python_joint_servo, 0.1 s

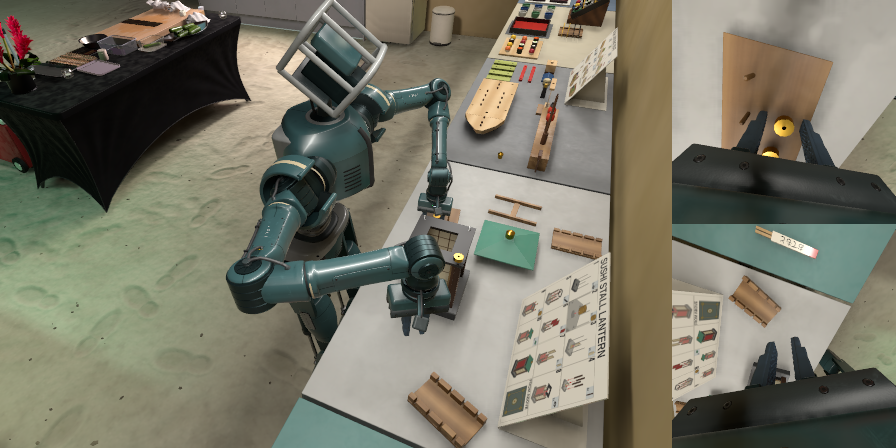R joints 123 75 -112 107 -79 97 -90, 399 -388 320, -1 1 -100, -86 -51 0, 21. L joints 79 63 -124 124 57 -58 -12, 294 263 26, 1 0 -100, -100 -10 -1, 46. Torso joints 485. Base. Camera 502 -935 1086, -33 67 -66, 91 41 -4
right.servo_j([2.143, 1.316, -1.948, 1.867, -1.376, 1.701, -1.566])
right.gripper.move(0.021)
left.servo_j([1.384, 1.098, -2.169, 2.169, 0.998, -1.015, -0.210])
left.gripper.move(0.046)
torso.move(0.485)
base.move(0.000, 0.000, 0.000)

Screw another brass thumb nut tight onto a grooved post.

left.servo_j([1.384, 1.099, -2.168, 2.169, 0.999, -1.016, -0.210])
left.gripper.move(0.006)
